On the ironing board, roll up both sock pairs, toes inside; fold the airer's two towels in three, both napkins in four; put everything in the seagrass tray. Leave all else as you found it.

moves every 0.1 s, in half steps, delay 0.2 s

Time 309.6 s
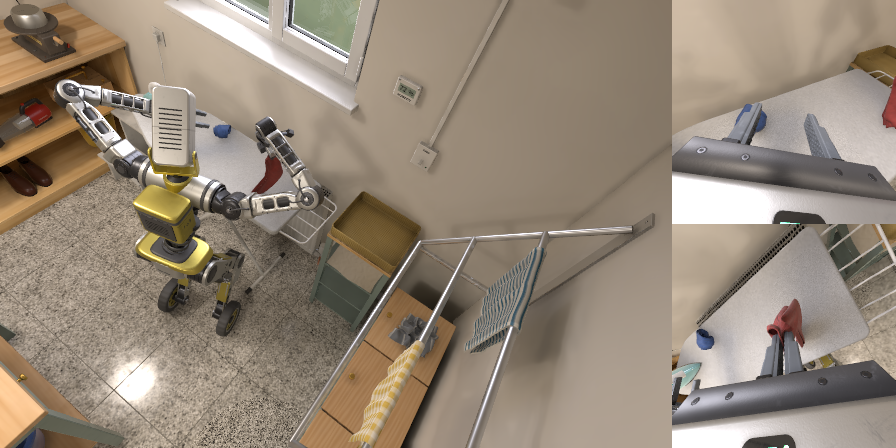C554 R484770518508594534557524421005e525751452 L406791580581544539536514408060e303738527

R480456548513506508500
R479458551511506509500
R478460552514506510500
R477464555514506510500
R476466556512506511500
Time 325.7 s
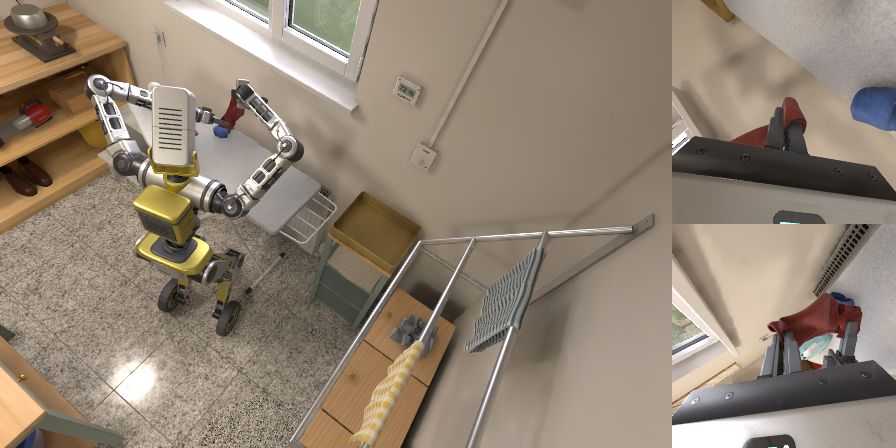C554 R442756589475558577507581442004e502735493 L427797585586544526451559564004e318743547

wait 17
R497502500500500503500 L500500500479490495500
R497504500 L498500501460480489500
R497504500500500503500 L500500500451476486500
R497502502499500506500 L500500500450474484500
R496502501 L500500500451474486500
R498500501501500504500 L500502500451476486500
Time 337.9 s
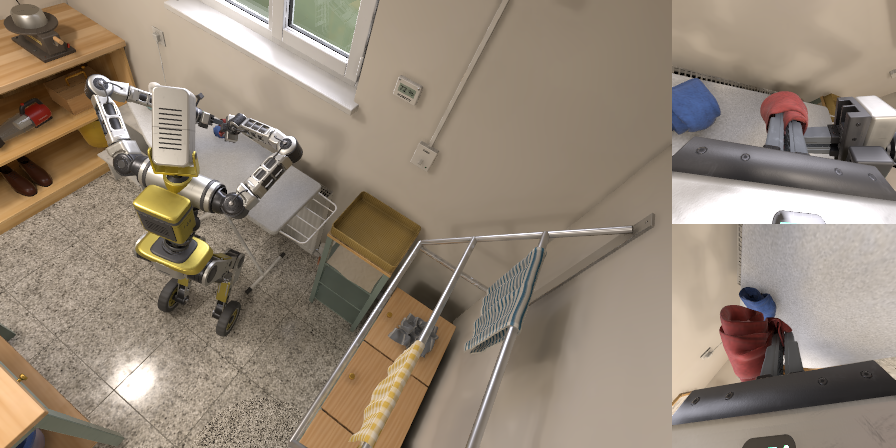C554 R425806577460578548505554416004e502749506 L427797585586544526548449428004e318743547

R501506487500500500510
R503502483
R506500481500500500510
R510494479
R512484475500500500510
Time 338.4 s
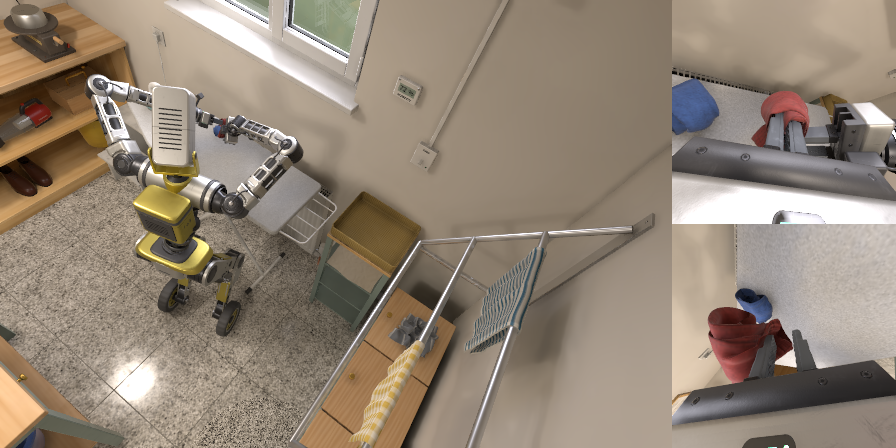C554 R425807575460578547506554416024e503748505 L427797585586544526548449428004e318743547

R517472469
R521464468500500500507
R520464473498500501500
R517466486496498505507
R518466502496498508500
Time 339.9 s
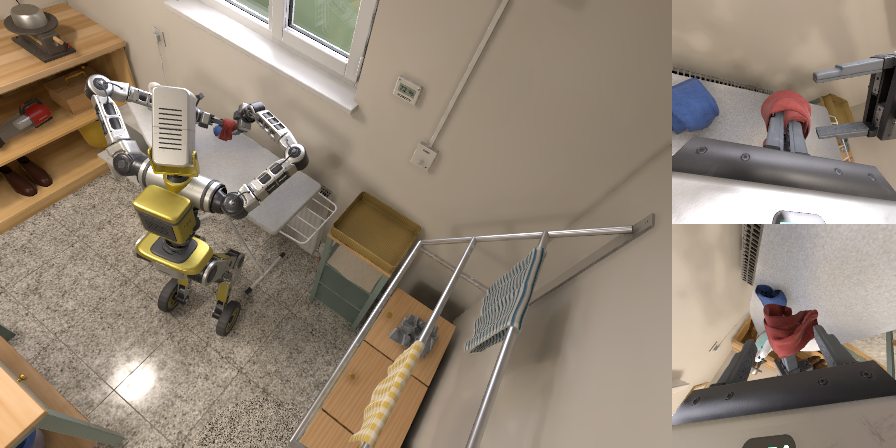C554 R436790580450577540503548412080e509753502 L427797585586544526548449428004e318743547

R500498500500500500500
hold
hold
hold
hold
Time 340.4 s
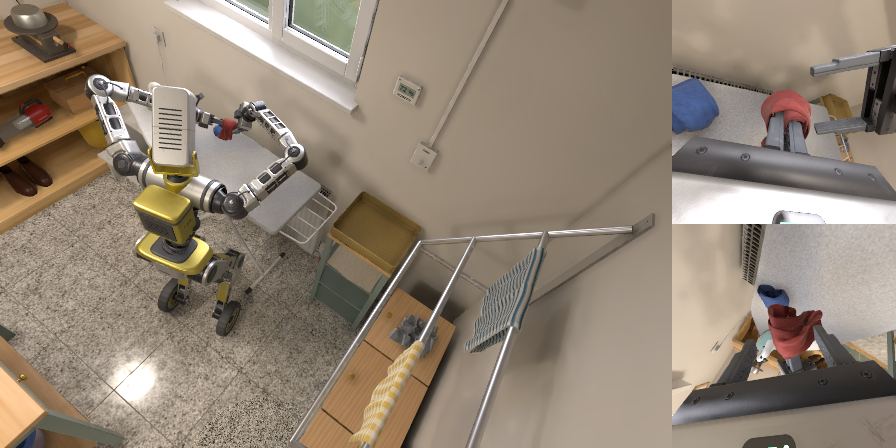C554 R436790581449576540502548412080e509754503 L427797585586544526548449428004e318743547

hold
hold
hold
hold
hold
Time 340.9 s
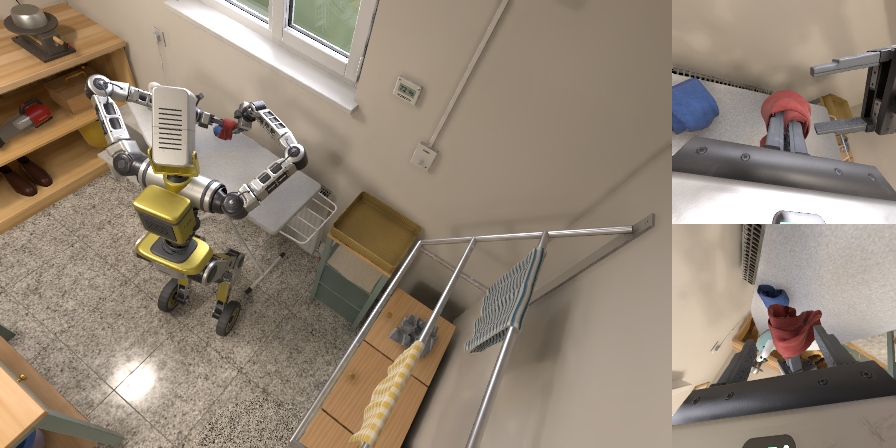C554 R436790581449576540502548412080e509754503 L427797585586544526548449428004e318743547

hold
hold
hold
hold
hold
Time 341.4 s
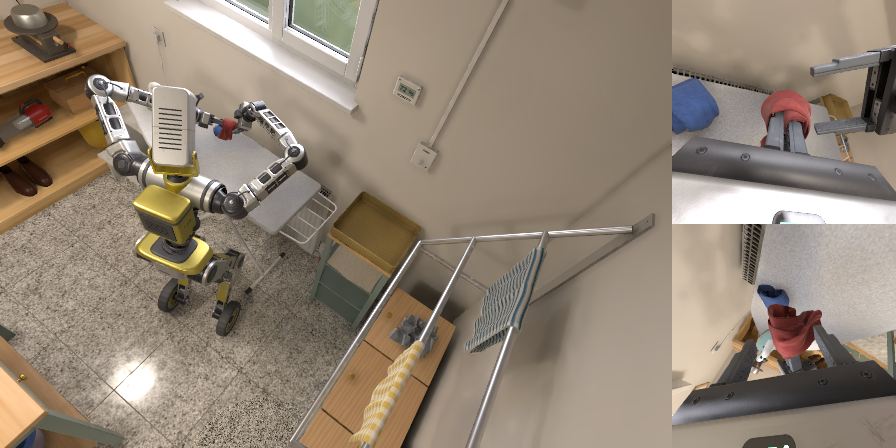C554 R436790581449576540502548412080e508754503 L427797585586544526548449428004e318743547

R495508503
R490518507
R485526510
R482530513500500500503
R478534513
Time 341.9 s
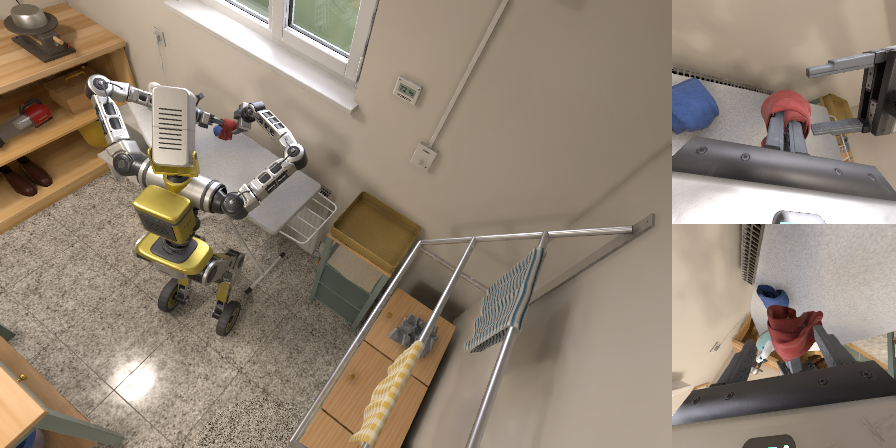C554 R435792582449576540502548412080e508754504 L427797585586544526548449428004e318743547

R477534516
R480534517
R480530517
R483524517
R488518514
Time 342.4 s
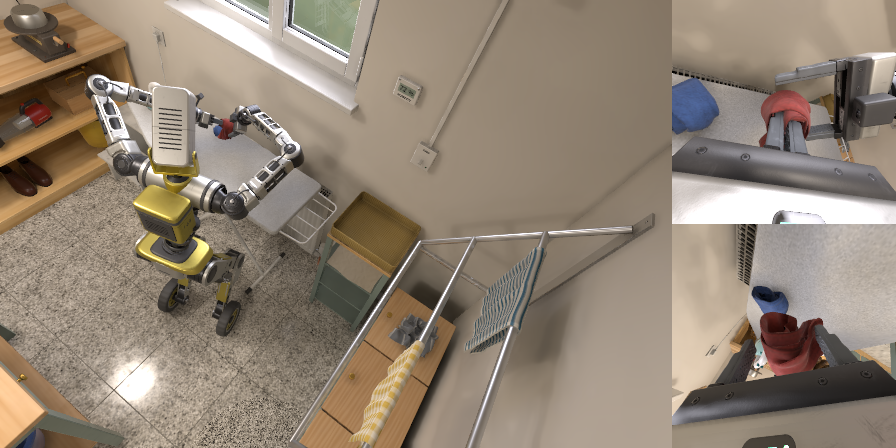C554 R430801586449576540503547412083e504757509 L427797585586544526548449428004e318743547

R493510507
hold
hold
R500500500500500500489
hold
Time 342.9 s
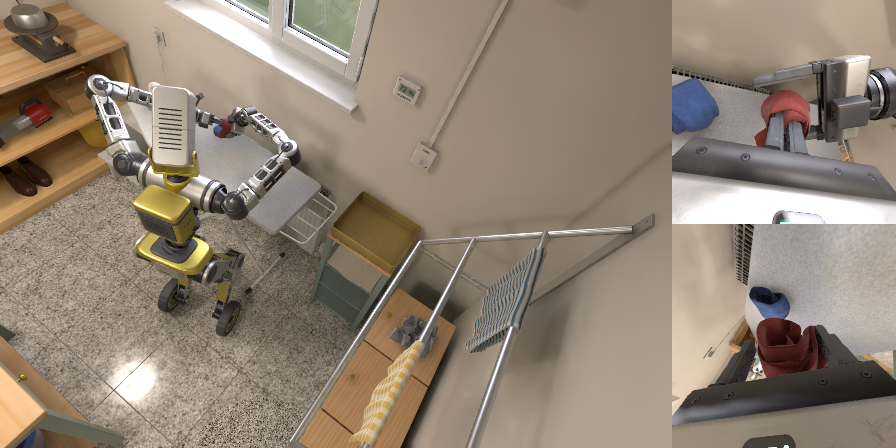C554 R427805589449576540502548412083e502759512 L427797585586544526548449428004e318743547

hold
hold
R500500500500500500488
hold
R500500500500500500488
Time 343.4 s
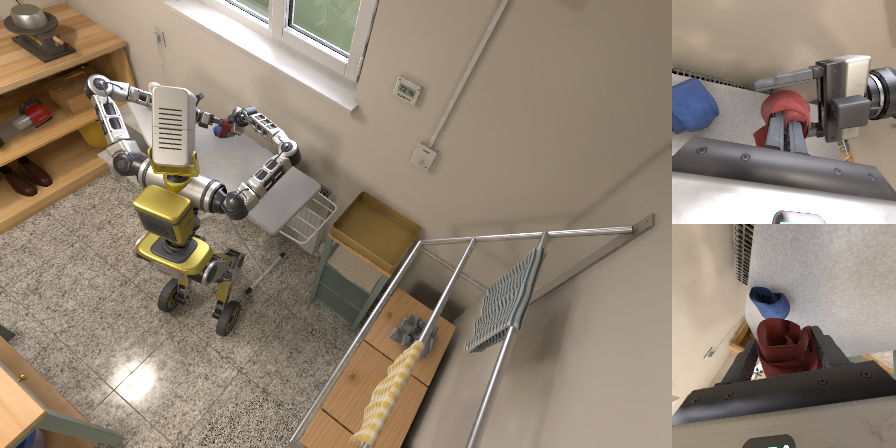C554 R427805589449576540502548412072e502759512 L427797585586544526548449428004e318743547

hold
R500500500500500500490
R500500500500500500490
R500498500500500500497
hold
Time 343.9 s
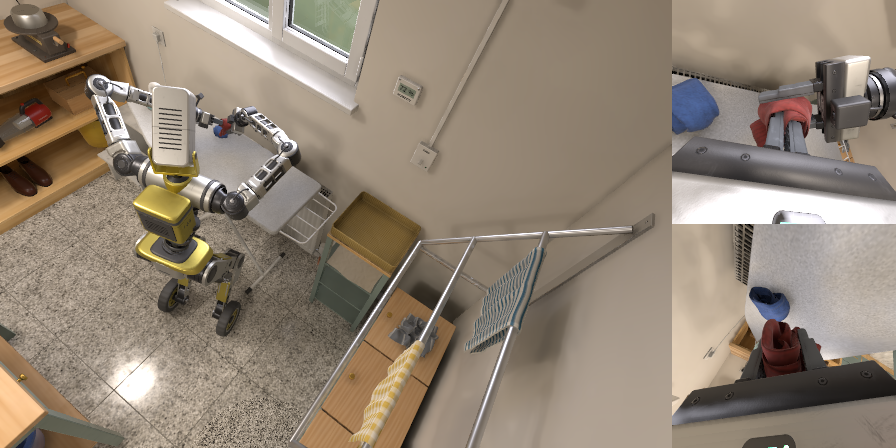C554 R427805589449576540502547412039e502759512 L427797585586544526548449428004e318743547

R500498500500500500490
R500500500500500500490
R500498500500500500495
hold
hold
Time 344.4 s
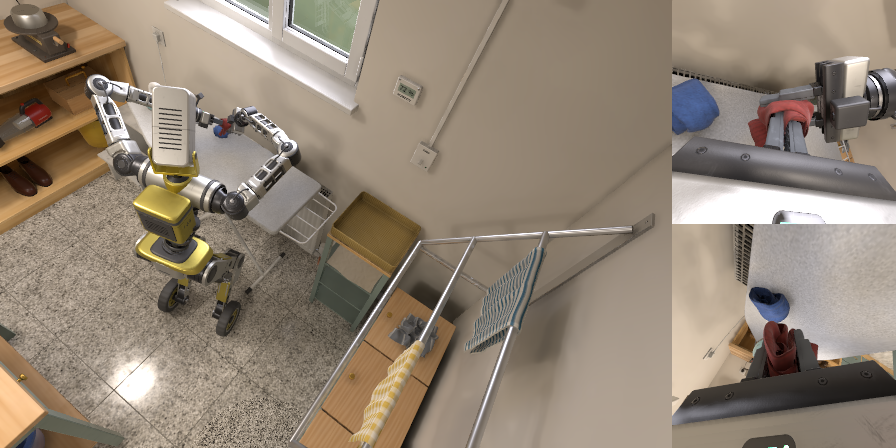C554 R427805588449577540503547412029e502759512 L427797585586544526548449428004e318743547

R498498501500500500490
R498498501500500500490
R498498501501500502490
hold
hold
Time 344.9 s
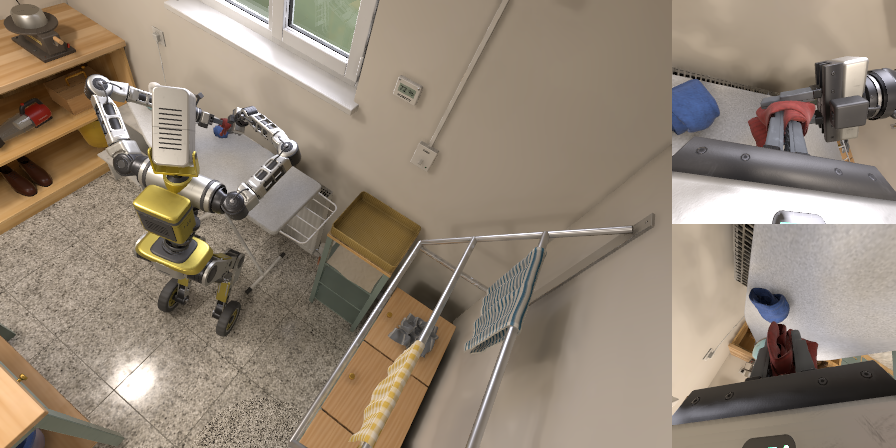C554 R427805589450577539503547412022e502759512 L427797585586544526548449428004e318743547

R497498500500500500491
R497498500500500500491
R496496501500500500491
R496496501500500500491
R496496501501500502492
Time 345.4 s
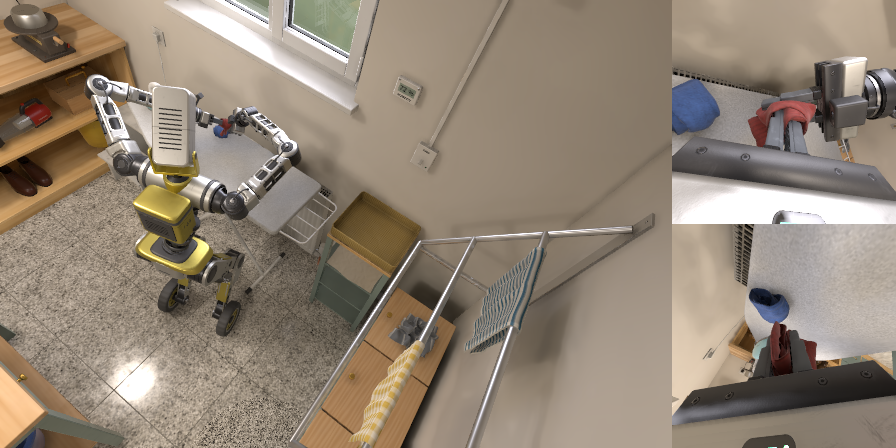C554 R427805588449577539503547412017e502759512 L427797585586544526548449428004e318743547

hold
R497498500
hold
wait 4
L502502499498500501510
L502502499498500501508
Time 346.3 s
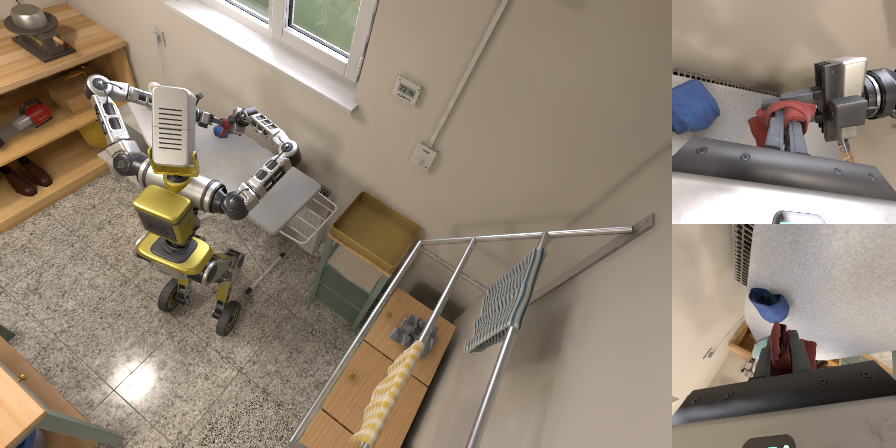C554 R427805588449577539503547412017e502759512 L427797585586544526548449428004e318743547

R498496501502500499492
R498498501500502500492
R498498501500502500492
hold
L500502497
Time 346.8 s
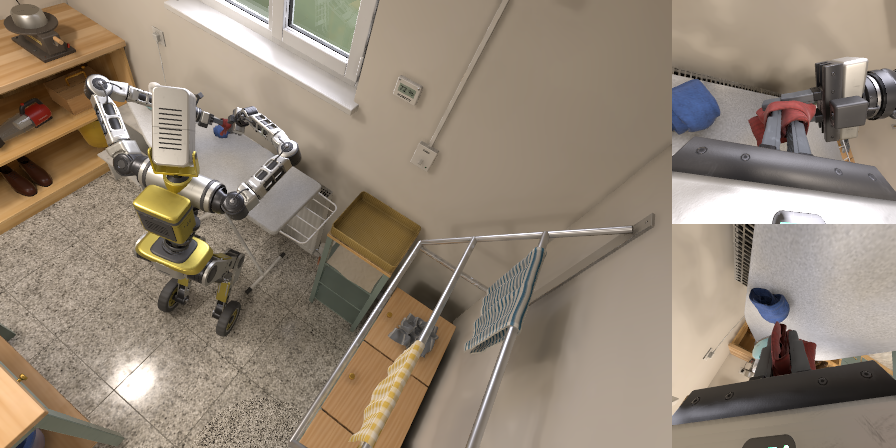C554 R427805588449577540503547412015e502759512 L427796585586544526548449428010e318743547

L497500495
L494498495
R498498501 L491498494
L489496495
L485494493
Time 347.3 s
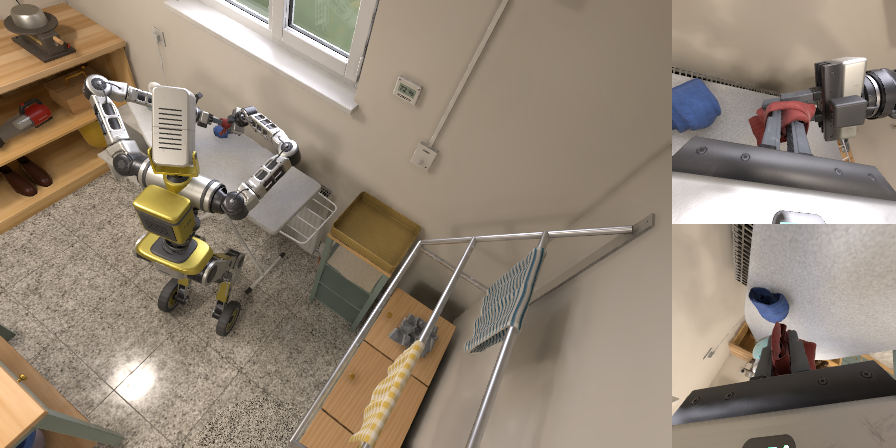C554 R427805588449577540502547412015e502759512 L426796585586544526548449428010e317742546

L483492493
L483492493
L484492494499500498500
R504502502500500500500
L496498498500500500500
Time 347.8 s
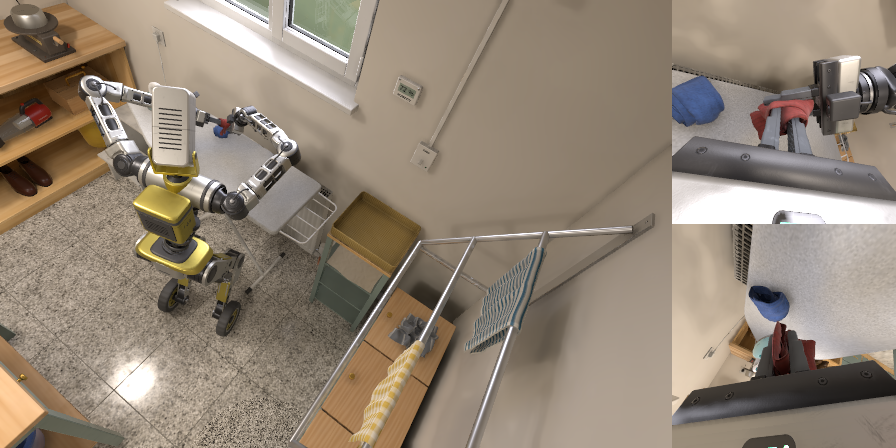C554 R426804588449576540502547412013e501759512 L423794583586544526548449429012e314742544

R503502500
Re499494498 L500500500
hold
hold
hold
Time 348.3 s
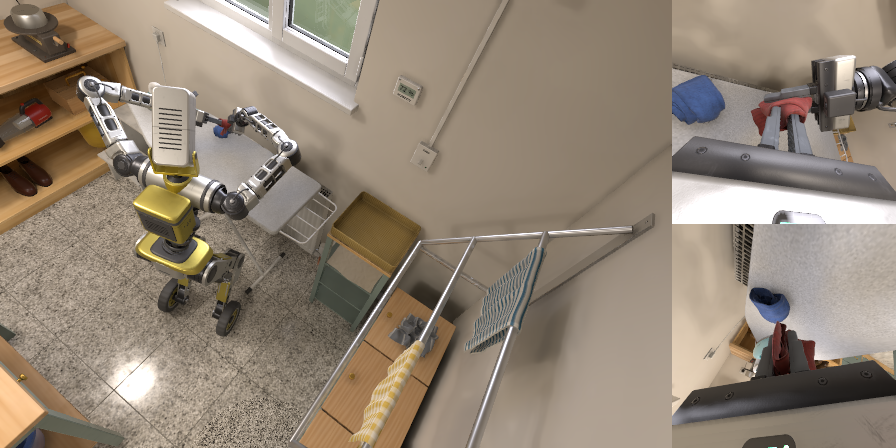C554 R427805589449576540502547412013e501758512 L422794583586544526548449429012e313743543

L493496497
L488494496
L482492495
L482490495
L479488495
L477488494
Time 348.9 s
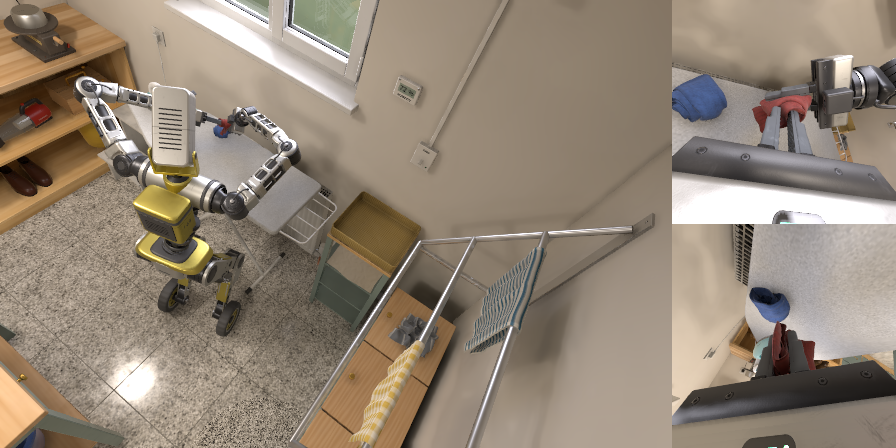C554 R427805589449576540502547412013e501758512 L419793583586544526548449429012e310743541

L475488493
L477490492
L487492495
hold
hold
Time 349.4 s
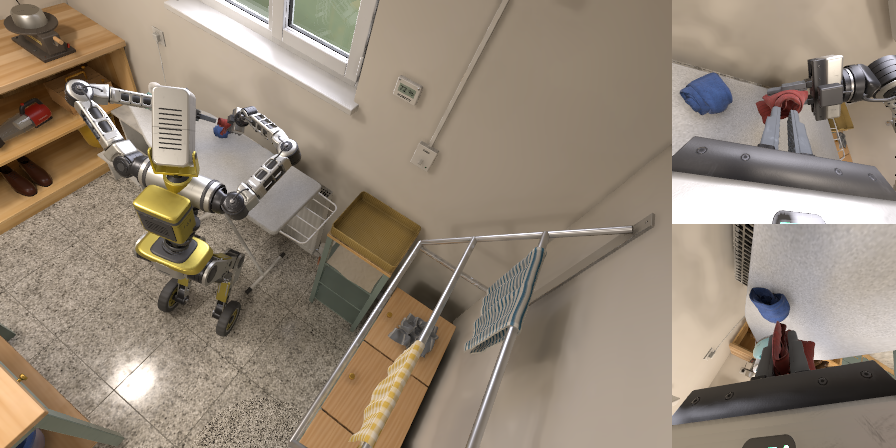C554 R427805589449576540502547412013e501758512 L414790581586544526548449429012e305743536

hold
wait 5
L498500501503500500500
L496498505506500501500
L491494511511502502500
L484492519519502503500
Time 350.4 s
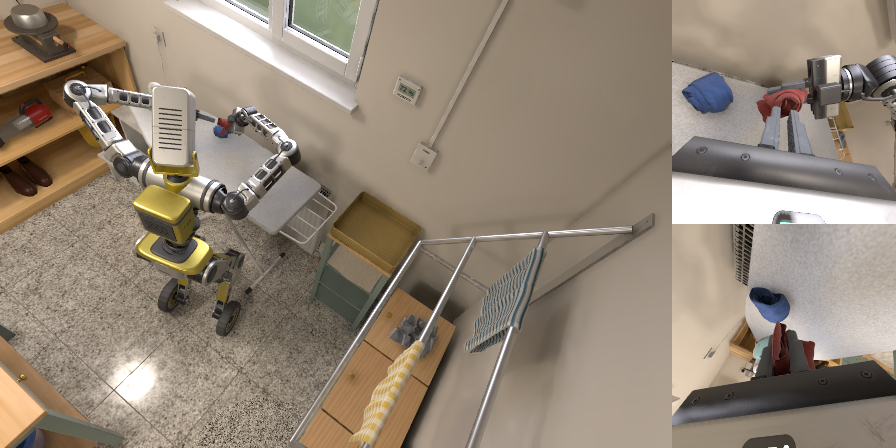C554 R427805589449576540502547412013e501758512 L413790581586544526548449428012e304743535

L477488523528502505500
L472484527535502508500
L467482533540502509500
L462478536545504512500
L456474538552504515500
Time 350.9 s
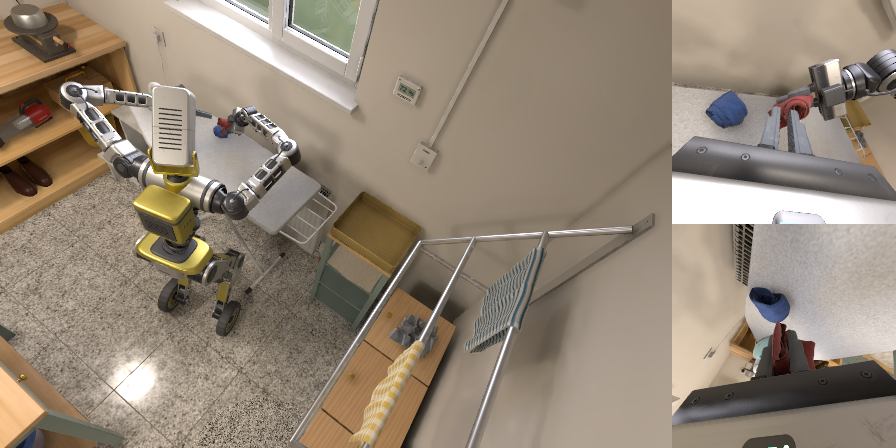C554 R427805589449576540502547412013e501758512 L408787586585541533548467419012e301744533

L450472540559504518500
L445470541563502520500
L442468543566502525500
L440466540571502528500
L437466539575502533500e475518471
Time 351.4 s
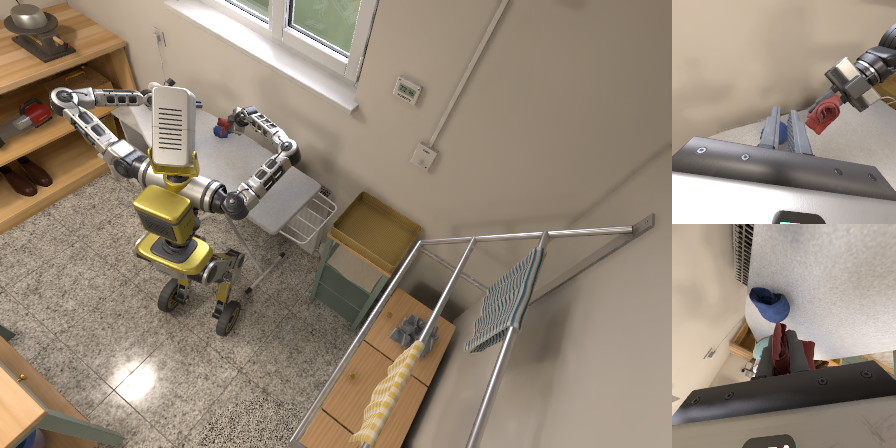C554 R427805589449576540502547412013e501758512 L396780596581533549546516413012e295747526

L436466535577502537500e475524471
L437468532579502540500e476530473
L439470528580500544500
L442472526582498548500
L447474522584498551500
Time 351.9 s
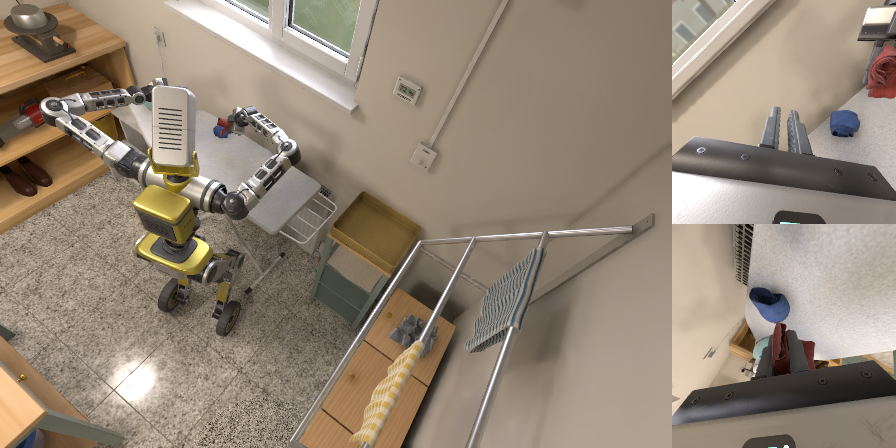C554 R427805589449576540502547412013e501758512 L379771605574517565529580447012e288754519

L455476519585496555500
L463478516583496556500e488538494
L472478512582494558500e487556502
L480480514582492555500e490560510
L489480512578492553500e496552515
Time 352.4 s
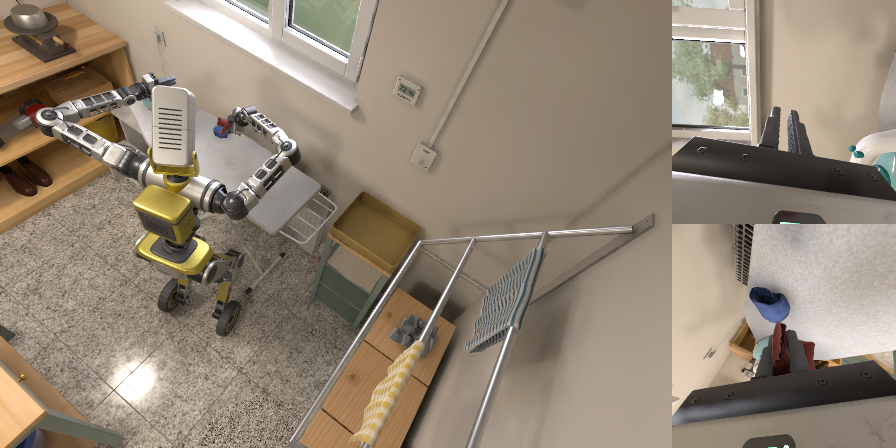C554 R427805589449576540502547412013e501758512 L366764611569498572483597519012e283764515

L496476512576490552500e499550520
L506472513574490551500e504540527
L514472512573490549500e507532531
L521472510572488547500
L529470507571486546500
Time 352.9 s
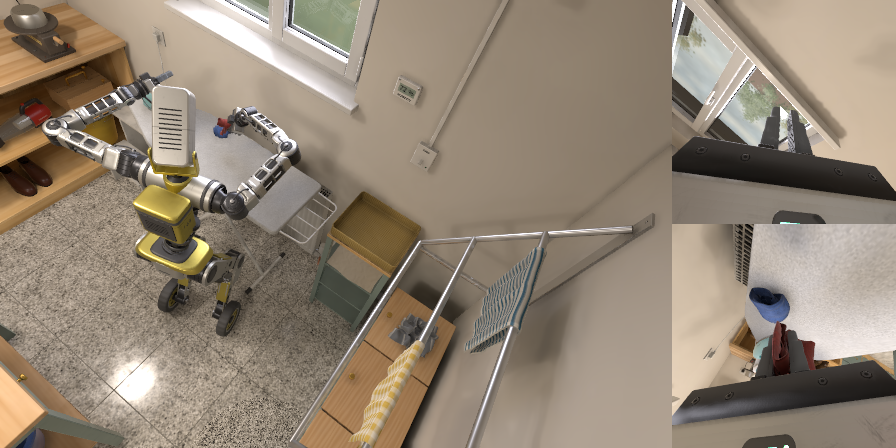C554 R427805589449577540502547412013e501758512 L364758614569480570443543569012e282778519

Re500502500 L537466504571488546500e518518539
L541464503572486547500e519508541
Re500500500 L550460499578486553500e523498543
L555464495577486551500e525494543
Re499498498 L553462492574486546500e524486537
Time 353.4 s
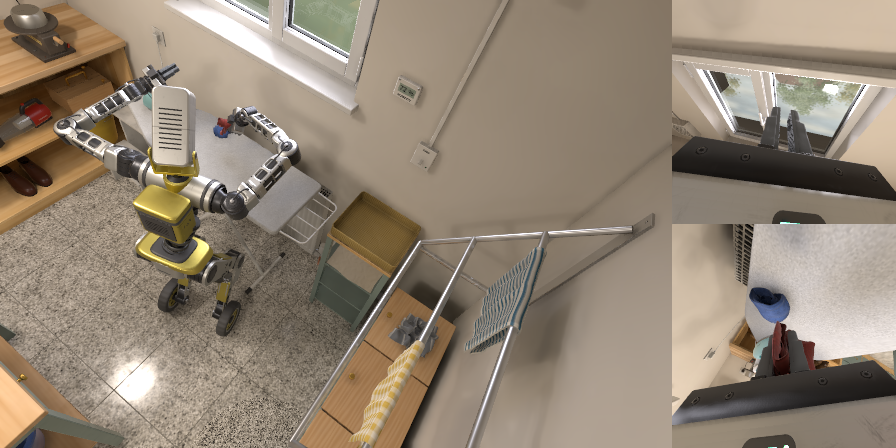C554 R427805589449577540502547412013e501758512 L372750615573468560432469566012e286784529

L554464489573484544500e526480533
L554462487573484544500e525476532
L553466485573486544500e525470529
L550468484571486543500e522470524
L547470484569486540500e522466521
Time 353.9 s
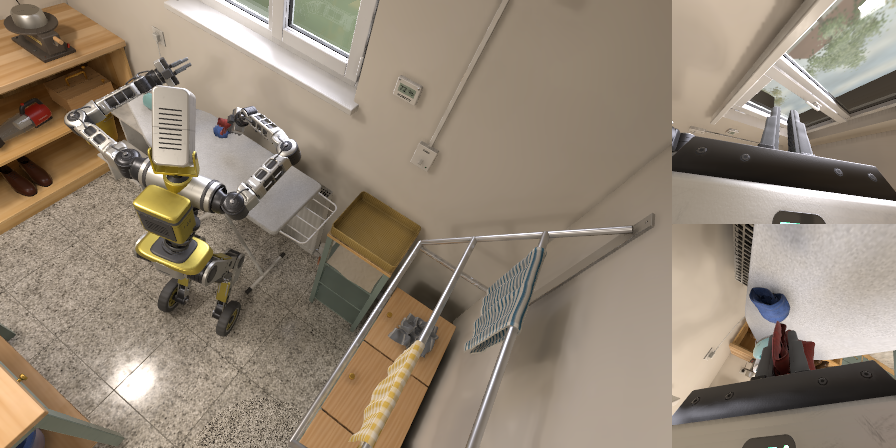C554 R427805589449576540502547412013e501758512 L387741613581465547454412515012e293780539

L543470485567486536500e523462518
L539472485564486536500e518464512
L535474488561486535500e516466509
L532476487559486532500e516462506
L526478489554488528500
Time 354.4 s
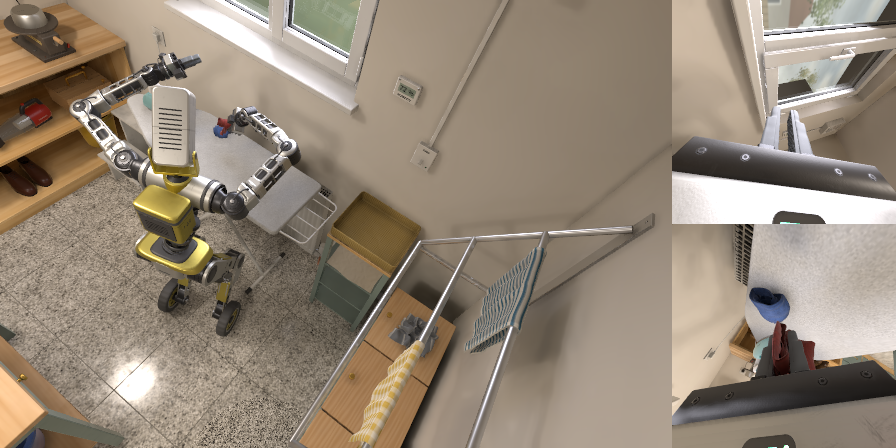C554 R427805589449577540502547412013e501758512 L399733610588470537490412453012e298771544

L522482490548490527500
L519484492544490525500
L514484492539490521500
L511486495534492518500e507474495
L509488496529494514500
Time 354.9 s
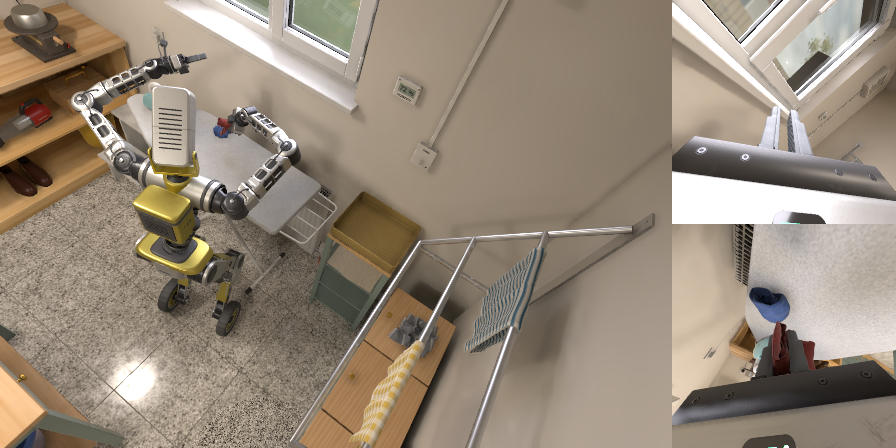C554 R427805589449576540502547412013e501758512 L406727607591477534517446418012e302762545

L507490495524496513500
L505494497517496510500
L503496498512496506500
hold
hold
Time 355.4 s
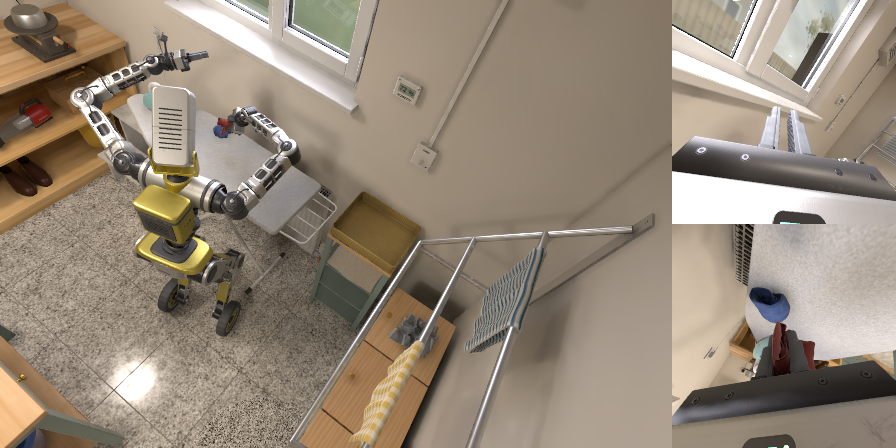C554 R427805589449576540502547412013e501758512 L408724606592481534528471408012e304757544

hold
R488500504504500495500
R477502506508498487500
R465504510509498484500
R460504513509498484500
